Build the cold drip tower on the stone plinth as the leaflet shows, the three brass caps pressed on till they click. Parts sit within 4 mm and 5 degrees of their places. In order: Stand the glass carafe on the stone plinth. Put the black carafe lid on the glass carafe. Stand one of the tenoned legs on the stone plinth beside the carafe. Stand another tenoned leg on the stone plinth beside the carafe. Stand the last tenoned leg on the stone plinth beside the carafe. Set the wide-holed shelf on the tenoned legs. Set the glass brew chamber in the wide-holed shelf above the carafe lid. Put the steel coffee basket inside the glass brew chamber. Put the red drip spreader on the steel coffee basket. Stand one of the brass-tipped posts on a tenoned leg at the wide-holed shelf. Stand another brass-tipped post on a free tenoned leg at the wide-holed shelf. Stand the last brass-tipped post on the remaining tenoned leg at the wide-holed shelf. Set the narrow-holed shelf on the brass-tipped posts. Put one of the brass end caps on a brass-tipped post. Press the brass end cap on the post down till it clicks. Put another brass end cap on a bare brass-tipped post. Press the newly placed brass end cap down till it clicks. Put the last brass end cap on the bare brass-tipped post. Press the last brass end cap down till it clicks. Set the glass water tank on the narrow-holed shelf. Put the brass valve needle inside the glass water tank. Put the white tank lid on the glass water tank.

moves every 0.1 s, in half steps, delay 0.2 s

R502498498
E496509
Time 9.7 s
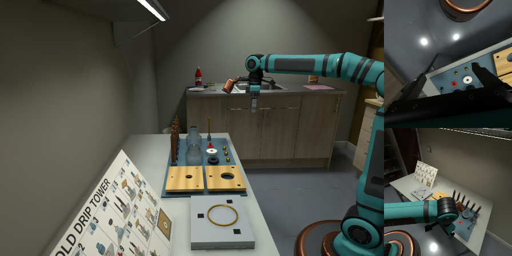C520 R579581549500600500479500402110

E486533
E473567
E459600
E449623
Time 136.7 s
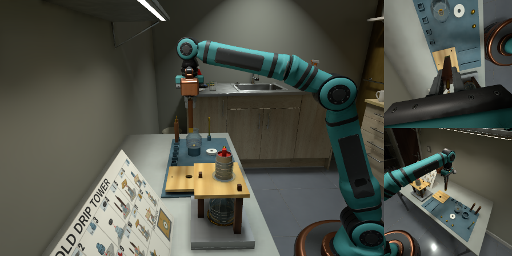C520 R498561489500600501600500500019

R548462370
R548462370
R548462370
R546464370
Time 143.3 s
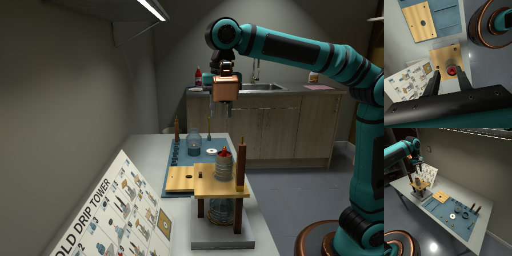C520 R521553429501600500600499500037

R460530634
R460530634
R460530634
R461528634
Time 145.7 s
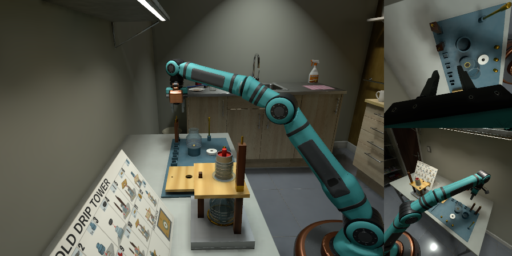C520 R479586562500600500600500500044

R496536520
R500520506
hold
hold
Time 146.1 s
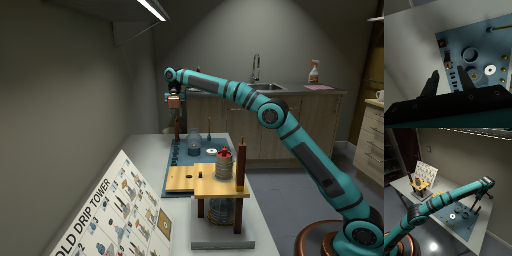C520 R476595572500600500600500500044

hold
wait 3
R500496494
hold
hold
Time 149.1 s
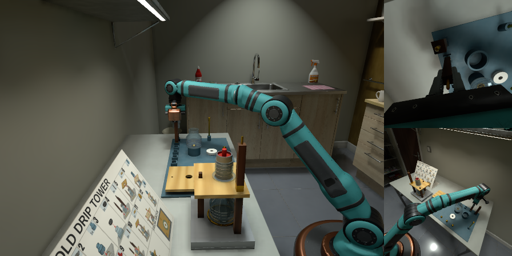C520 R475611571500600500600500500020

R516414416
R522428388
R524444372
R526456366
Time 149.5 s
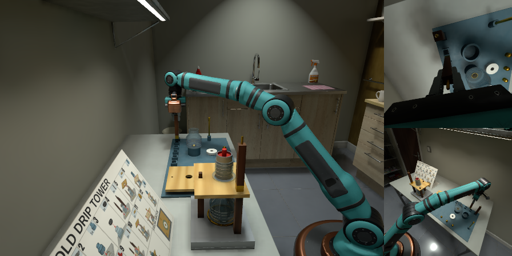C520 R477598565500600500600500500020

R526462362
R526464362
R526464362
R526464362
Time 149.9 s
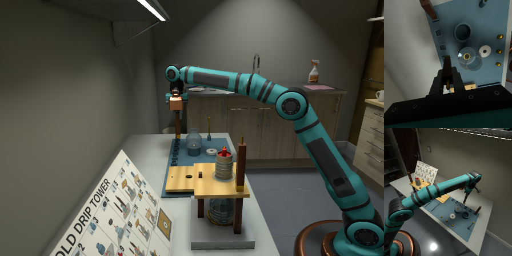C520 R481590543500600501600500500020

R526464362
R528464362500500500500
R528464362
R528464362
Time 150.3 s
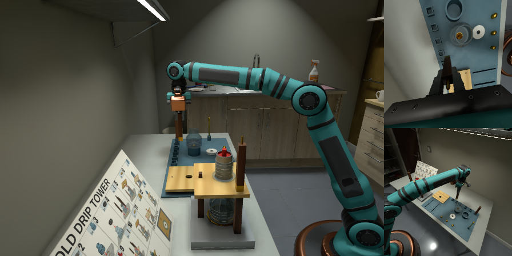C520 R485584521500600501600500500020

R526464362
R526466362
R526466362
R528466362
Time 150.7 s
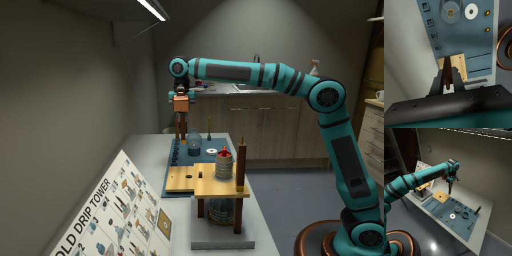C520 R489579498500600501600500500020

R528464364
R528464364
R526466364
R526464364500500500500
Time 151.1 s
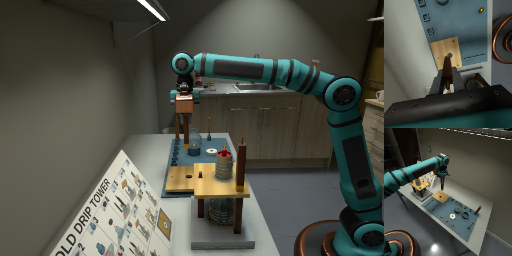C520 R493573474500600501600500500020

R526464364
R526464364
R528464364
R528466366
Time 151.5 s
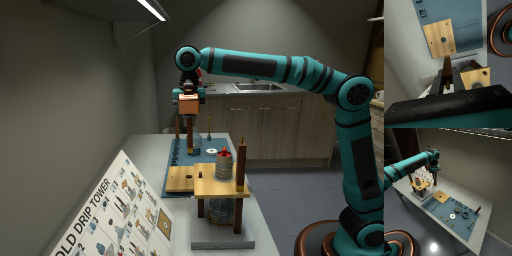C520 R497568452500600502600500500020

R528466368
R524472376
R522484390
R518500416
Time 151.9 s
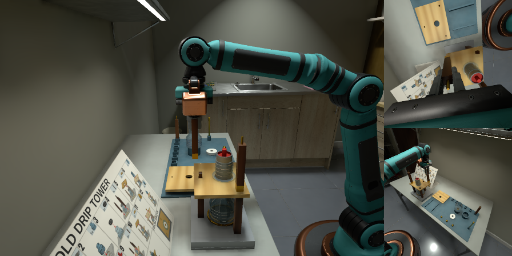C520 R502563429500600502600500500020

R512518448
R508520474
R504514492
hold
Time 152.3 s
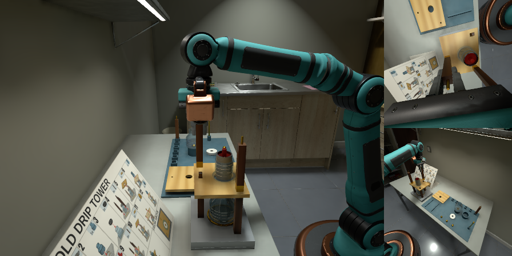C520 R504562413500600502600500500020

hold
hold
hold
hold
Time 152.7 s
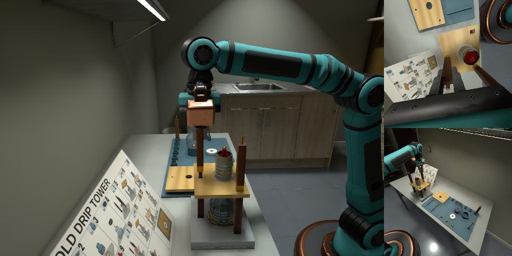C520 R505564412500600501600500500020

hold
R504498504
R504498506
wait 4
R502500502498500500500
R504504502496500500500
R504508502
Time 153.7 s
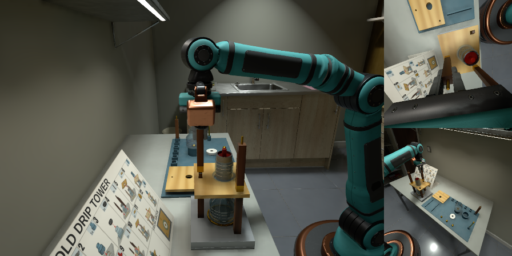C520 R505565412500600501600500500020

R504508502
R502510500
R502510502
R502510502
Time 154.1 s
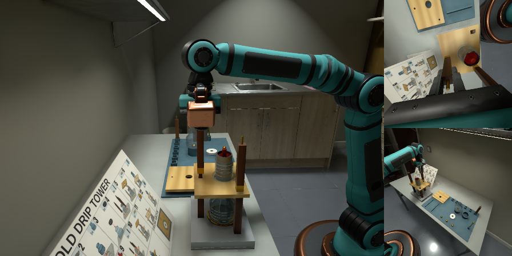C520 R505566412500600500600500500020

R502510502
R502510502
R504510502
R504506502
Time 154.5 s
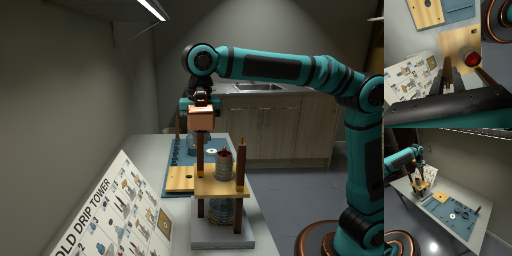C520 R505568412500600500600500500020

hold
hold
hold
R502498502500500500518
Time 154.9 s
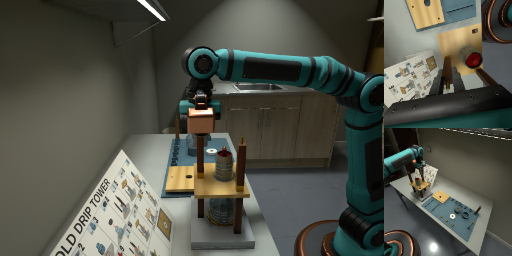C520 R505570412500600500600500500020

hold
hold
hold
R504488500
R504466500
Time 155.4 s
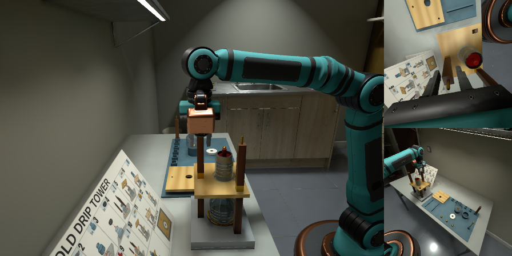C520 R505570412500600500600500500038

R502438502
R502410502
R500400510
R498406530
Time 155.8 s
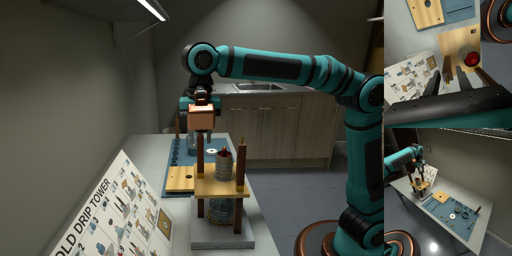C520 R505566412500600500600500500038

R494428560
R488458596
R484488620
R480510636
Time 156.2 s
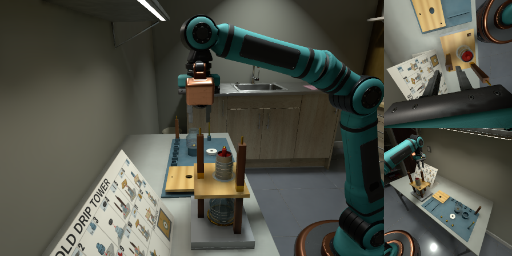C520 R504551416500600500600500500038

R479524640
R480530640
R480530640
R480530640
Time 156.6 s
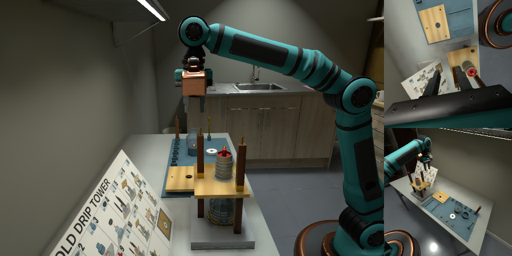C520 R501551437501600499600499500038

R480530642502500500507
R481532640
R482532640
R479532640
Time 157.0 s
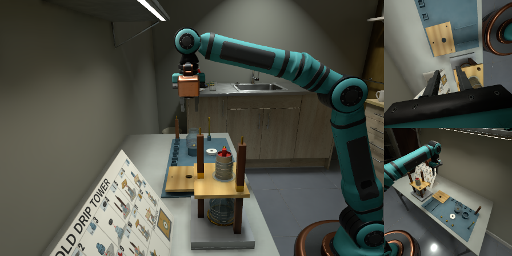C520 R497557460501600499600499500038

R480532640
R479530640
R480530638
R479530638
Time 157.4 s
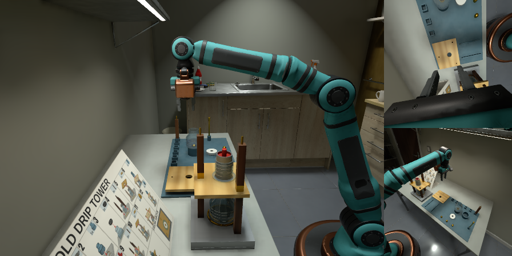C520 R493562483501600499600499500045

R479532638
R479532638
R479530638
R479532638
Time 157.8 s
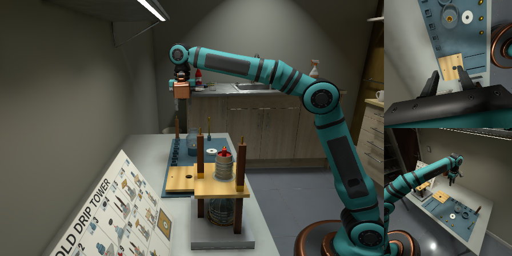C520 R489568507501600499600499501045

R479532638
R479532638
R479530638
R479532636
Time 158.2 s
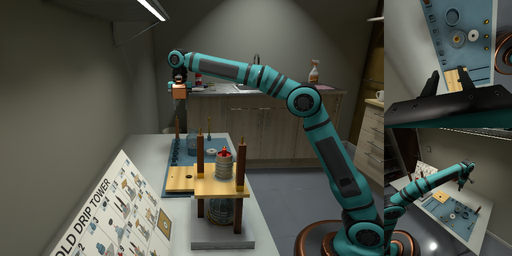C520 R485574530501600499600499500045

R479532636
R478532636
R479532636
R479536634
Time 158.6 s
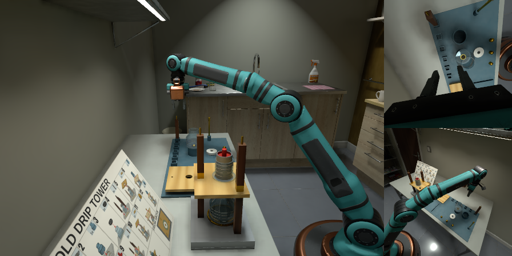C520 R481579553501600499600499500045

R482544624
R484554606
R488558580502500500500
R494552548
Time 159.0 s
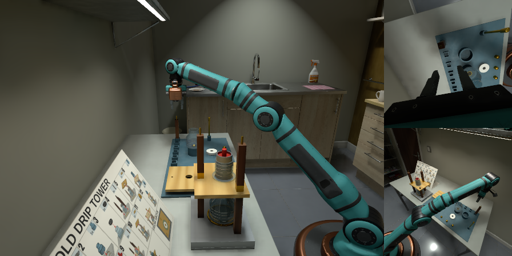C520 R477585576501600500600499500045

R500540522
R502522506
hold
hold
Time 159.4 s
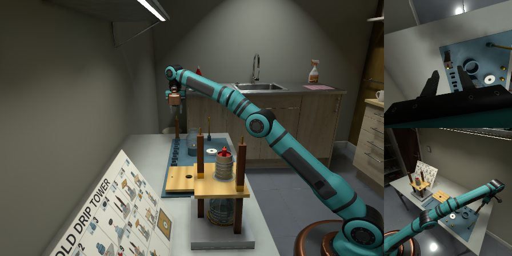C520 R475595587501600500600499501045

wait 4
R502498496
R502496492
hold
hold
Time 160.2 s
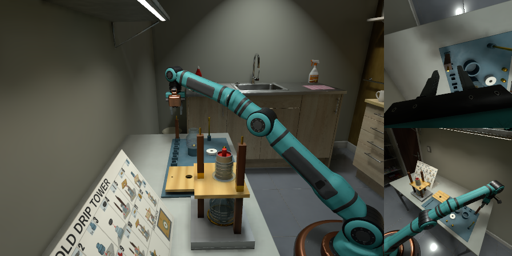C520 R475596588501600500600499500045

hold
R502498496
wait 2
R502518496
R502540496
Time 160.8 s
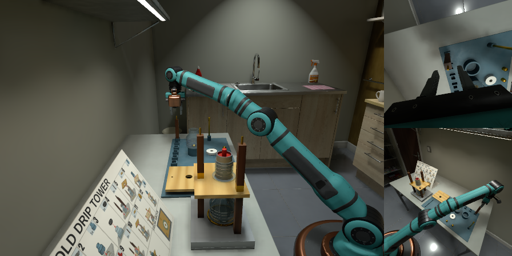C520 R475596587501600500600499500045

R504564496
R504572496
R502566498
R502550498
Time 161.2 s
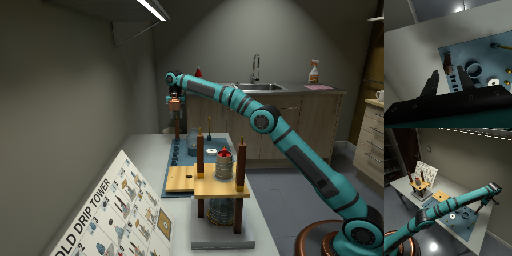C520 R475604587501600500600499500045

R502528498
hold
R502500498
hold
